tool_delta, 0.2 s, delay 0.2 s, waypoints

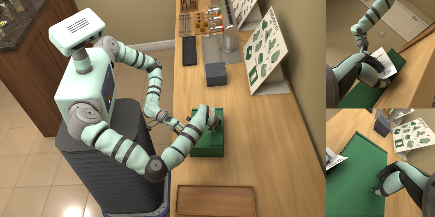R 44 1026 832, -7 99 -10, 53 12 84, 30, tips 12 18 105, 17 62 105, 3 60 105. L -98 1072 867, 55 74 -40, -59 68 44, 27, tips 13 -18 104, 18 -58 105, 4 -58 105. Base. Camera 1116, -13 71 70, 98 18 0

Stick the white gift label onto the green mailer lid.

R520489508501500500506t500500500i499509501m500506502 L495497509499502502473t501481496i499513497m500509497 B499500500
